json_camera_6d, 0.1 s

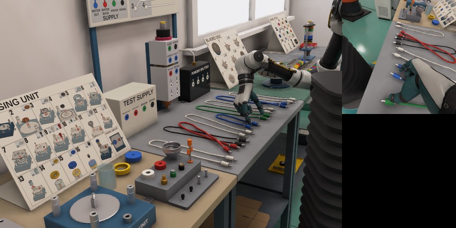R 338 11 1448, 48 87 15, -67 47 -57, 50, tips 15 2 124, 15 91 125, 6 43 75, -10 40 67, -22 39 60. Base. Camera 548, -4 -94 -34
{"arm": {"position": [0.338, 0.011, 1.448], "rotation": [0.565, -0.165, -0.809, -0.675, 0.472, -0.568], "gripper": 0.050, "thumb": [0.015, 0.002, 0.124], "index": [0.015, 0.091, 0.125], "middle": [0.006, 0.043, 0.075], "ring": [-0.010, 0.040, 0.067], "little": [-0.022, 0.039, 0.060]}, "base": [0.000, 0.000, 0.000]}

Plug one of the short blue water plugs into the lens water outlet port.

{"arm": {"position": [0.338, 0.013, 1.450], "rotation": [0.564, -0.165, -0.809, -0.675, 0.472, -0.567], "gripper": 0.050, "thumb": [0.015, 0.003, 0.124], "index": [0.015, 0.091, 0.125], "middle": [0.006, 0.043, 0.075], "ring": [-0.010, 0.040, 0.067], "little": [-0.021, 0.039, 0.060]}, "base": [0.000, 0.000, 0.000]}
